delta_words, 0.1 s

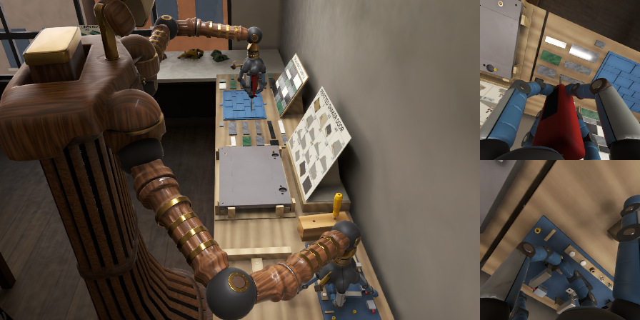R 296 1063 749, 0 100 0, -1 0 100, 2, tips 0 -11 164, 142 0 161, 0 11 163, -136 0 166. L 60 815 1817, -1 100 -1, -93 -1 38, 35, tips 0 29 177, 30 -3 177, 2 -26 177, -26 -2 176. Base. Camera 1097, 0 57 82, 100 1 0

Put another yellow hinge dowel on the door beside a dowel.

R left 3 up 20 away 7 cw 1 close 2t500501499i499500500m500498498r494500495 L up 1 close 15t499474484i465500479m502533480r535500477 B500500500
